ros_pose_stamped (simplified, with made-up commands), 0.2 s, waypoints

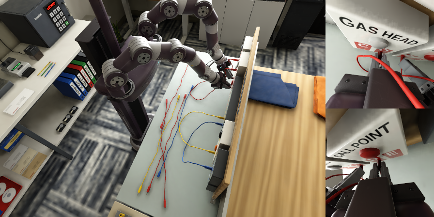R 543 183 81, 63 32 -71, 0 -91 -41, 11. L 542 270 82, 62 -14 -77, 0 -98 18, 11. Base. Camera 537 -630 1031, -29 47 -84, 92 36 -12
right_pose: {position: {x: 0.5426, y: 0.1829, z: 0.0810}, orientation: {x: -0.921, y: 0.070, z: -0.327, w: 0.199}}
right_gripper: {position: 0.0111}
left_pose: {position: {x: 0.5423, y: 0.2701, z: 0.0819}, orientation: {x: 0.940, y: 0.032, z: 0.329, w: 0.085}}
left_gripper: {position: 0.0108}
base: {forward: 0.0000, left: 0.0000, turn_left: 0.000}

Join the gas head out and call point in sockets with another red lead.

right_pose: {position: {x: 0.5463, y: 0.1833, z: 0.0812}, orientation: {x: -0.917, y: 0.073, z: -0.336, w: 0.200}}
right_gripper: {position: 0.0000}
left_pose: {position: {x: 0.5491, y: 0.2708, z: 0.0815}, orientation: {x: 0.936, y: 0.032, z: 0.341, w: 0.085}}
left_gripper: {position: 0.0000}
base: {forward: 0.0004, left: 0.0000, turn_left: -0.001}
